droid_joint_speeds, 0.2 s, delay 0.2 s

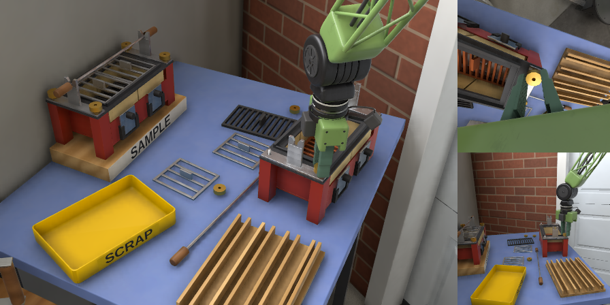R joints 4 33 112 0 36 -77, 772 -47 128, 0 0 -100, -96 29 0, 25. Torso joints 560. Base. Camera 65 416 797, 74 -29 -60, -35 -94 1

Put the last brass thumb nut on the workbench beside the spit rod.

[0.00, -0.01, 0.00, 0.00, 0.01, -1.19, 1.00, 0.000, 0.000, 0.000, 0.00]
